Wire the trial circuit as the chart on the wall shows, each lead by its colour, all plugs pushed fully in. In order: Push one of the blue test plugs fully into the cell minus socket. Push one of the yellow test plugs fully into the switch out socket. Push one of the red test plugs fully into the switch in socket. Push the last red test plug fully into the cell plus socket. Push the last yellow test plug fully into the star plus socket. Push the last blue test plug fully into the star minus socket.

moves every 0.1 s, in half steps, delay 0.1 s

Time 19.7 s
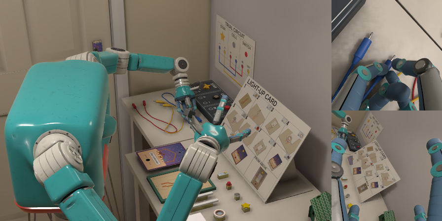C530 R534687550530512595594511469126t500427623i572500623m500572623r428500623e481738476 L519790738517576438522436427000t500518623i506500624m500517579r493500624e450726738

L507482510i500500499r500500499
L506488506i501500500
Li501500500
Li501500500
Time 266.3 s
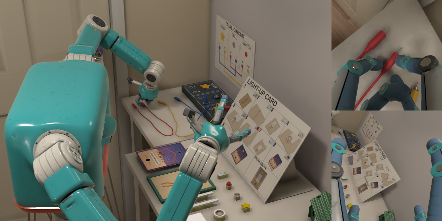C530 R534687550530512595594511469126t500427623i572500623m500572623r428500623e481738476 L474789767475586544458449575000t500525623i517500623m500517579r484500623e429699745

L494512510509500504500
L496510505
L498506501
hold
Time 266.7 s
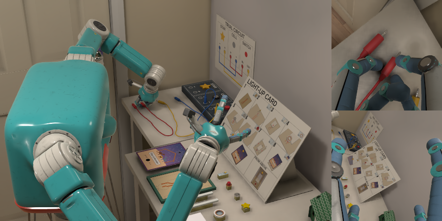C530 R534687550530512595594511469126t500427623i572500623m500572623r428500623e481738476 L473791769474584548459446573000t500525623i517500623m500517579r484500623e429703745

L500498500
hold
hold
L500498500
L500500500
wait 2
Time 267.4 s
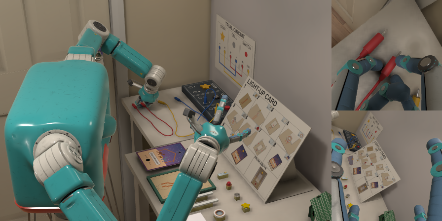C530 R534687550530512595594511469126t500427623i572500623m500572623r428500623e481738476 L473792769474584548459446573000t500525623i517500623m500517579r484500623e429704745

Li492500500
Lr508500500
Li492500500
Li492500500
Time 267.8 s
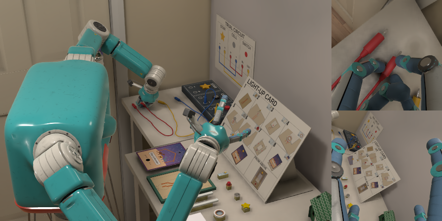C530 R534687550530512595594511469126t500427623i572500623m500572623r428500623e481738476 L473791769474584548459446573000t500525623i511500623m500517579r488500624e429704745

Li492500499
Li492500499
Li489500497
Li488500495
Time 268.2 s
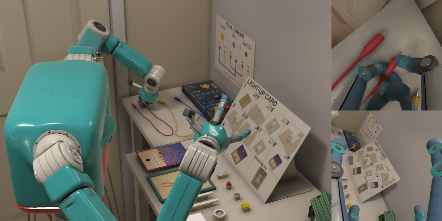C530 R534687550530512595594511469126t500427623i572500623m500572623r428500623e481738476 L473791768474584548459445573000t500525623i508500625m500517579r487500625e429703745

Li489500494
Li496500497
Li501500498
Li504500499
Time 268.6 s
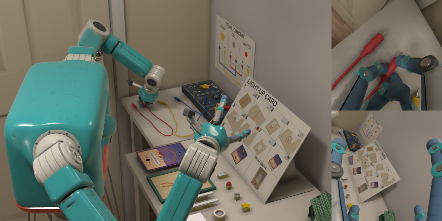C530 R534687550530512595594511469126t500427623i572500623m500572623r428500623e481738476 L473791768474584548459445573000t500525623i508500625m500517579r487500625e429703745

L498500501i504500499
L497496499
L497490499i493500498
L498482501i490500498r503500499
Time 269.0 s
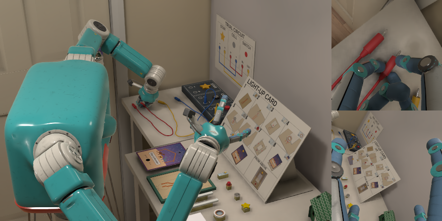C530 R534687550530512595594511469126t500427623i572500623m500572623r428500623e481738476 L473791768474584548459446573000t500525623i512500624m500517579r490500624e429703745

L498478501i492500499r504500499
L498478501r506500499
L500484500i495500498r507500497
L500490500
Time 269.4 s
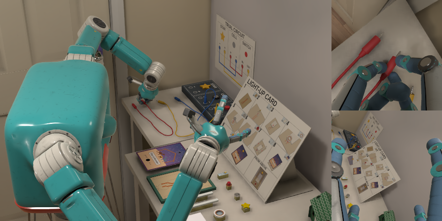C530 R534687550530512595594511469126t500427623i572500623m500572623r428500623e481738476 L473787769474584548459446573000t500525623i509500625m500517579r489500626e429699745

hold
hold
hold
L509492500500502500500
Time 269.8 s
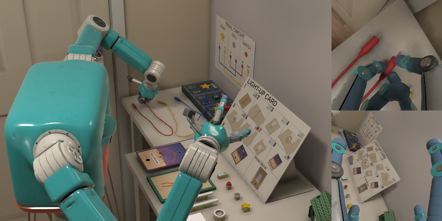C530 R534687550530512595594511469126t500427623i572500623m500572623r428500623e481738476 L473787769474584548459446573000t500525623i510500626m500517579r489500625e429698745

L522484502501506497500
L540476506502514495500
L553474510503520494500
L570474512506526490500
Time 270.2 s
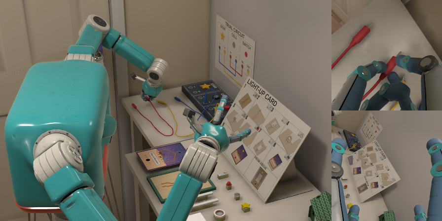C530 R534687550530512595594511469126t500427623i572500623m500572623r428500623e481738476 L481783770481584551465446576000t500525623i510500626m500517579r489500625e431699745

L579476516508532489500
L583480519508534489500
L584484520505534488500
L579490521505532488500
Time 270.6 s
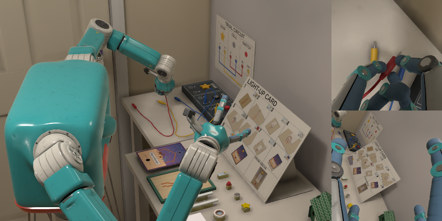C530 R534687550530512595594511469126t500427623i572500623m500572623r428500623e481738476 L499779774500582557479445581000t500525623i510500626m500517579r489500625e434703745

L577492520506530490500
L570498516506524490500
L563502516504520491500
L551506514503516494500
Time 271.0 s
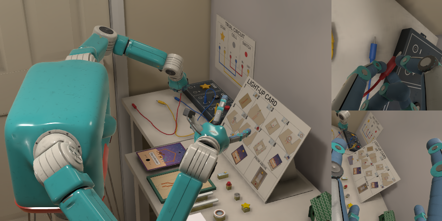C530 R534687550530512595594511469126t500427623i572500623m500572623r428500623e481738476 L515779778516580558490443581000t500525623i510500626m500517579r489500625e439710744

L541508512503514496500
L527506508503510496500
L516502505
L505498502501502497500
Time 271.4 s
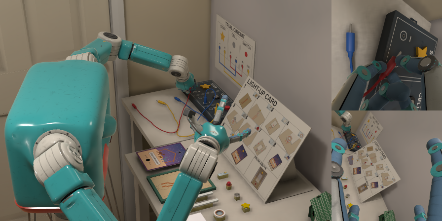C530 R534687550530512595594511469126t500427623i572500623m500572623r428500623e481738476 L522780780522578558495442581000t500525623i510500626m500517579r489500625e442714743

L500498500
hold
hold
L500502500
L502506499498500501500
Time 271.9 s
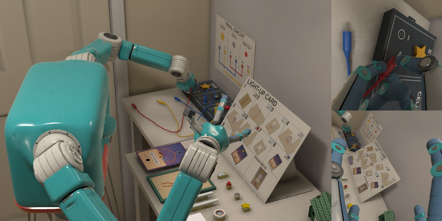C530 R534687550530512595594511469126t500427623i572500623m500572623r428500623e481738476 L522781780523578558495442581000t500525623i510500626m500517579r489500625e442715743

L503508501
L502508504497500499500
L501508502497500499500
L501506502
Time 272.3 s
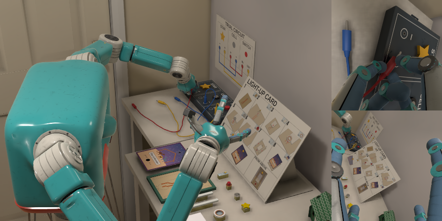C530 R534687550530512595594511469126t500427623i572500623m500572623r428500623e481738476 L523783780523579556495443582000t500525623i510500626m500517579r489500625e443716743

hold
hold
L499498498
hold
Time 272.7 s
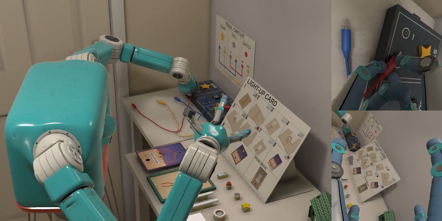C530 R534687550530512595594511469126t500427623i572500623m500572623r428500623e481738476 L523784780523580556495443582000t500525623i510500626m500517579r489500625e443717743

Li499500500r501500500
Li499500500r501500500
hold
hold
